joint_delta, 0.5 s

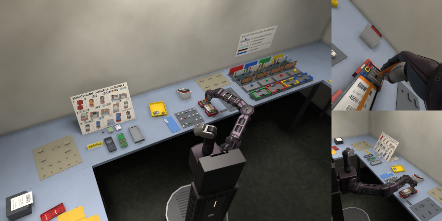R joints 122 50 -123 83 90 -42 24, 630 -270 898, 17 -3 -98, 97 19 16, 0, tips 13 33 104, 22 47 106, 5 44 106, -9 36 47, -18 35 43. Torso joints 461. Base. Camera -699 486 2276, 67 -20 -72, -28 -96 1

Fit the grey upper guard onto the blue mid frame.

R493500498501494505504499t500509497i497491497m500496498r500500500l500500500 B500500500
